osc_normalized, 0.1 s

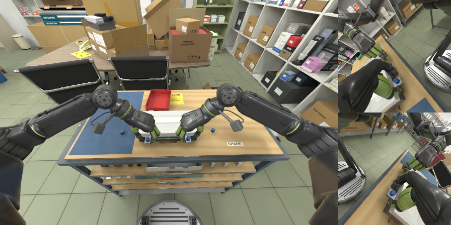R 370 -83 72, 0 0 -100, -17 98 0, 30, tips 14 24 125, 24 69 125, 6 69 125, -10 40 66, -22 39 60. L 365 91 73, -1 0 -100, 11 99 0, 30, tips 15 -25 124, 24 -70 125, 6 -70 126, -10 -40 66, -21 -39 60. Base. Head 0 46. Camera 103 0 498, 69 0 -72, 0 -100 0

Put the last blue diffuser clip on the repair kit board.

[0.000, 0.000, 0.000, 0.000, 0.000, 0.000, 0.41, 0.003, 0.019, 0.000, 0.000, -0.012, 0.000, 0.000, -0.016, 0.000, 0.000, 0.000, 0.000, 0.000, 0.000, 0.000, 0.000, 0.000, 0.000, 0.000, 0.000, 0.000, 0.42, 0.000, -0.015, 0.000, 0.000, 0.016, 0.000, 0.000, 0.019, 0.000, 0.000, 0.000, 0.000, 0.000, 0.000, 0.000, 0.000, 0.000, 0.000, 0.000, 0.000]
